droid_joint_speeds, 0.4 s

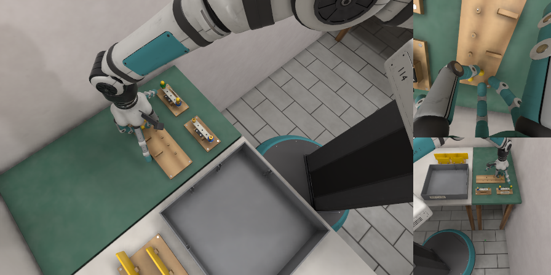R joints 5 76 55 0 49 -6, 740 -63 818, 0 0 -100, 100 2 0, 23, tips 0 -20 147, 113 -36 129, 12 16 147, -12 16 146, -111 -36 131. Torso joints 790. Camera 560 228 1458, -3 -37 -93, -100 -1 4

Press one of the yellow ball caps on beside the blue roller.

[0.00, 0.08, -0.05, 0.00, -0.02, 0.00, 0.85, 0.000, 0.000, 0.000, 0.000, 0.000, 0.000, 0.000, 0.000, 0.000, 0.000, 0.000, 0.000, 0.000, 0.000, 0.000, 0.000]
